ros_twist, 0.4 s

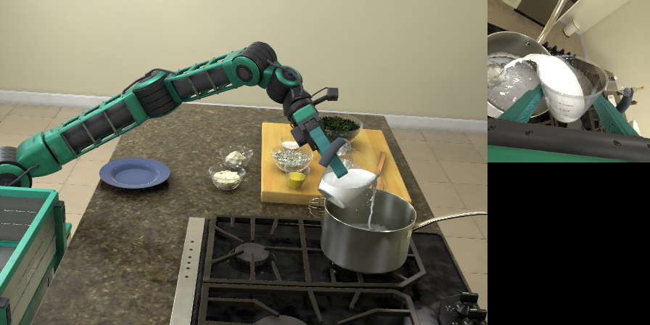R -34 -898 234, -71 -48 -51, -68 30 67, 97. Camera -1306 -664 849, 91 -1 -42, 2 -100 6

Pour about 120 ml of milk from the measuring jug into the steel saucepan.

twist: {linear: {x: 0.001, y: -0.002, z: -0.001}, angular: {x: 0.02, y: 0.02, z: 0.00}}
gripper: {position: 0.087}
